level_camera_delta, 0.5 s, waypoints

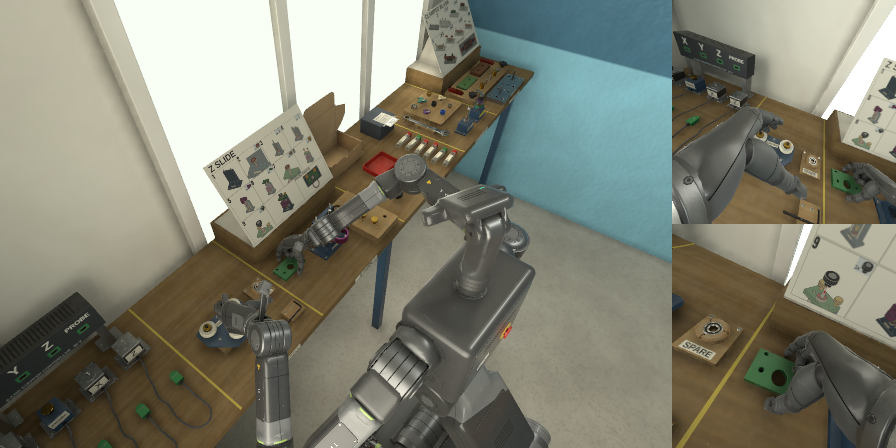R -176 1131 834, -19 95 -25, -79 0 61, 51, tips 16 2 125, 15 91 125, 6 44 75, -10 40 66, -22 39 59. L -248 932 578, 4 64 76, 100 0 -6, 96, tips 15 12 123, 21 -106 124, 4 -106 125, -13 -107 122, -28 -104 102. Base. Camera 1145, -1 74 67, 100 2 0

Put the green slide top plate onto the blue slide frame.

R501505499500500500482t499505500i500492500m500500499r500500500l500500500 L500500500 B500500500
